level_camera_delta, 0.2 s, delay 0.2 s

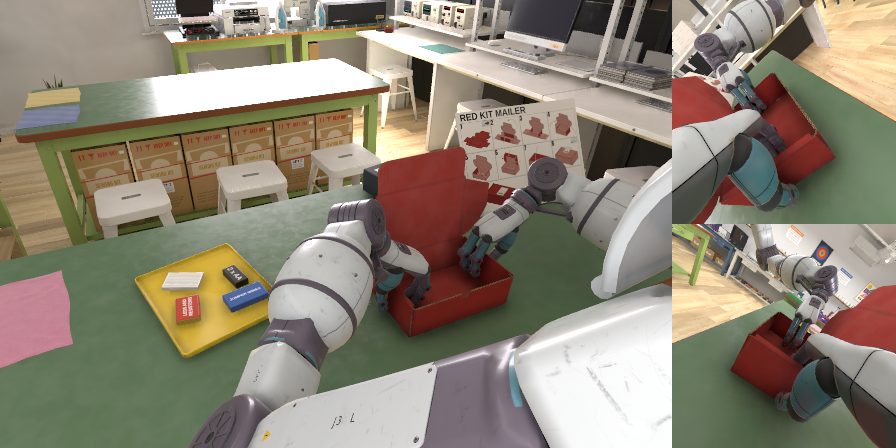R 330 655 858, -24 97 -6, -88 -24 -41, 4, tips 21 48 151, 29 72 153, 6 72 154. L 130 659 752, -9 99 10, -91 -4 -42, 50, tips 21 -23 153, 30 -94 154, 6 -93 154. Base. Camera 685, 0 53 85, 100 1 0

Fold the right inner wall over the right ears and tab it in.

R499502500503500493497t502523491i500487495m500489495 L499506499499500501501t500500500i501498501m500500500 B500500500
